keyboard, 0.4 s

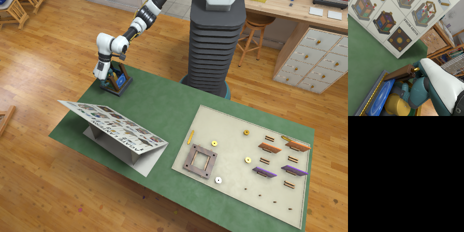R -393 745 616, -5 99 10, -48 6 -88, 2, tips 18 34 106, 19 57 108, 6 45 62, -10 43 56, -22 42 51. Base. Camera 823, -3 88 47, 100 4 0

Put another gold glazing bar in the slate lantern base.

> a1 w1 z6 thumb -1 -7 1 index -1 7 1
